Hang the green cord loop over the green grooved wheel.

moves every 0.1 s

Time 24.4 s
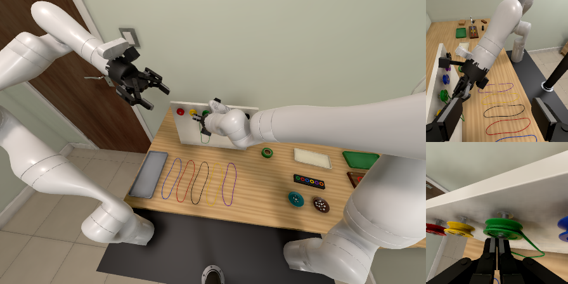C551 R486614374462557573586551505001e563519277 L458568347580552469465498406085e349559317

hold
hold
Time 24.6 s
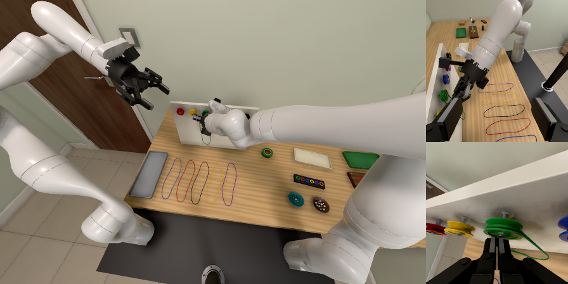C551 R486614374462557572586551506001e563519277 L458568347580552469465498406085e349559317

hold
hold
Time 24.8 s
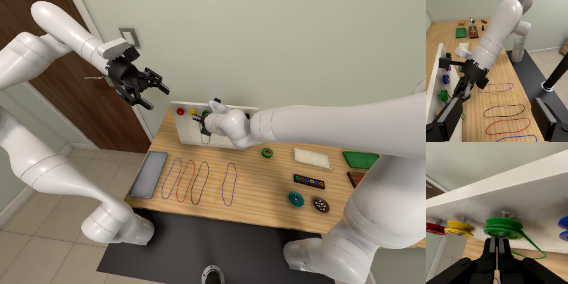C551 R486614374462557572586551506001e563519277 L458568347580552469465498406085e349559317

hold
hold
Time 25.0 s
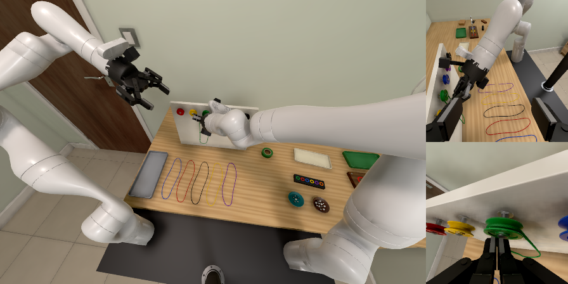C551 R486614374462557572586551506001e563519277 L458568347580552469465498406085e349559317

hold
hold
